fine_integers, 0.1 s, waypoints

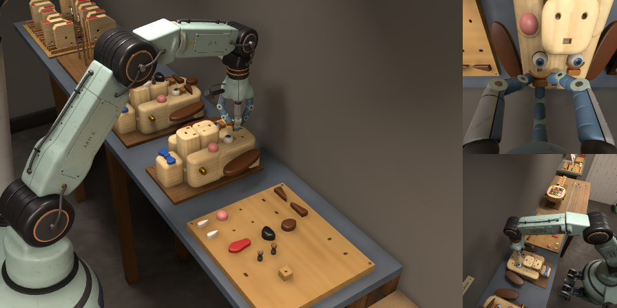R 537 196 141, 0 0 -100, 38 93 0, 17, tips 0 -20 146, 18 10 146, -8 5 146. Base. Camera -16 -933 957, 35 73 -59, 91 -42 2
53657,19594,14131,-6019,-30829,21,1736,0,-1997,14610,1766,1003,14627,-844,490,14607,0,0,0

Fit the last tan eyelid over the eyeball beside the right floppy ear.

53688,19548,11426,-5919,-30327,447,256,0,-1188,14210,646,206,14115,153,-19,14006,20,2,0
